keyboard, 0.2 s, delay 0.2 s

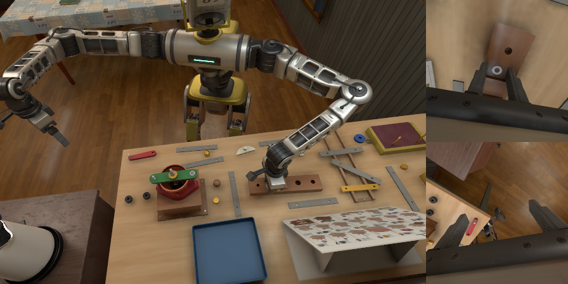R -570 605 469, 0 100 0, -82 0 57, 107. L 171 789 352, 0 100 0, -11 0 99, 33. Base. Camera 827, -4 82 57, 100 4 0

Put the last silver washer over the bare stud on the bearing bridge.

L> x23
